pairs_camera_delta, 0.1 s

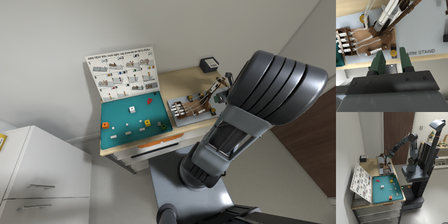R 292 -77 685, -15 6 99, 95 -26 16, 37. Base. Camera 682, 0 -57 -82

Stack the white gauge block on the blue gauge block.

position x=-66 y=-6 z=-13 rotation rx=-0.5 ry=-0.6 rz=-0.1
